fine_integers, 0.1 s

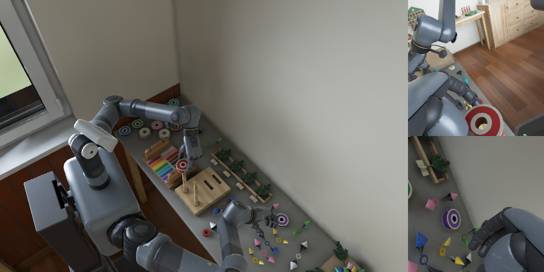R 557 -262 148, 15 -48 -87, 95 32 -2, 31, tips 17 23 124, 26 70 125, 6 71 125, -15 70 121. L 387 103 245, -36 0 -93, -1 100 0, 35, tips 17 -10 124, 26 -78 125, 6 -45 63, -14 -43 56. Camera 67 -662 1479, 30 55 -78, 88 -48 -1
55743,-26237,14816,15623,21911,-4414,3119,1667,2281,12357,2563,7029,12523,560,7070,12496,-1468,7047,12098,38731,10344,24524,85,-27785,-9,3505,1680,-984,12375,2635,-7781,12491,560,-4497,6322,-1357,-4290,5595

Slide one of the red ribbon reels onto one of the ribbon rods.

55742,-26230,14823,15622,21910,-4415,3144,1676,2242,12354,2569,7034,12522,560,7077,12493,-1475,7019,12095,38747,10346,23860,94,-27793,-1,1980,1972,-3049,12164,2436,-5842,12092,560,-4499,6312,-1341,-4246,5632
